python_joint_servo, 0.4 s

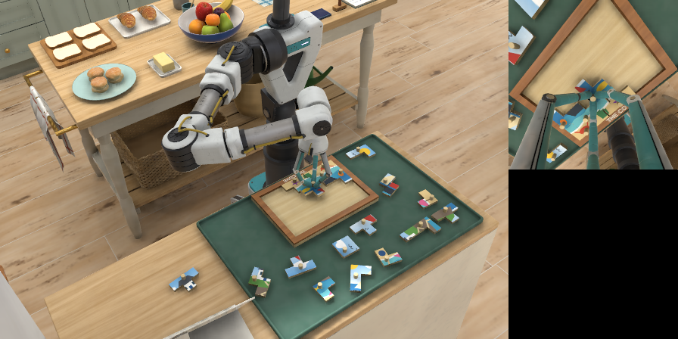R joints 92 56 -76 121 -89 99 50, 421 -176 52, 0 0 -100, -97 -25 0, 6, tips 0 -10 199, 8 5 199, -9 5 199. Torso joints 248. Base. Camera 1322 -860 1193, -64 35 -69, 53 84 -7
arm.servo_j([1.604, 0.979, -1.335, 2.120, -1.547, 1.734, 0.880])
arm.gripper.move(0.006)
arm.move_thumb(0.000, -0.010, 0.199)
arm.move_index(0.008, 0.005, 0.199)
arm.move_middle(-0.009, 0.005, 0.199)
torso.move(0.248)
base.move(0.000, 0.000, 0.000)

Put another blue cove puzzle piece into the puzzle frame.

arm.servo_j([1.598, 0.983, -1.336, 2.122, -1.552, 1.728, 0.885])
arm.gripper.move(0.000)
arm.move_thumb(0.000, 0.003, 0.194)
arm.move_index(-0.008, -0.005, 0.192)
arm.move_middle(0.008, -0.005, 0.192)
